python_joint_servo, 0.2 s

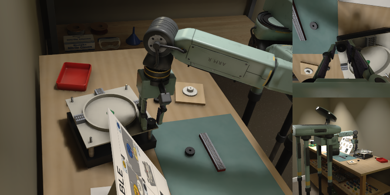R joints -77 107 77 104 70 97 -121, 663 174 106, 0 0 -100, 100 1 0, 33. Torso joints 579. Base. Camera 883 787 703, -24 -74 -63, -97 25 7
arm.servo_j([-1.338, 1.875, 1.352, 1.807, 1.222, 1.700, -2.103])
arm.gripper.move(0.033)
torso.move(0.579)
base.move(0.000, 0.000, 0.000)

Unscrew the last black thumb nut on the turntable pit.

arm.servo_j([-1.324, 1.818, 1.311, 1.807, 1.264, 1.754, -1.625])
